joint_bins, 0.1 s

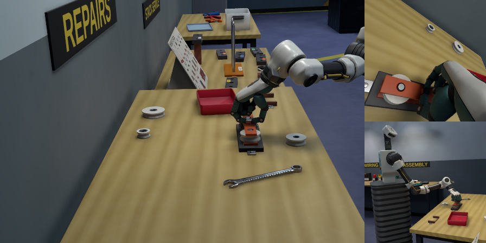R joints 23 3 77 -29 -82 61, 524 -346 45, -1 1 -100, 46 -89 -1, 4, tips 18 32 106, 19 59 107, 7 44 71, -10 40 63, -21 39 57. Torso joints 441. Base. Camera 1541 541 534, -62 -71 -33, -75 66 -4

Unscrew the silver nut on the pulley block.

121 137 140 156 139 89 0 129 129 127 128 127 127 128 128 128 128 128 128 128 128 128 128 128 128 128
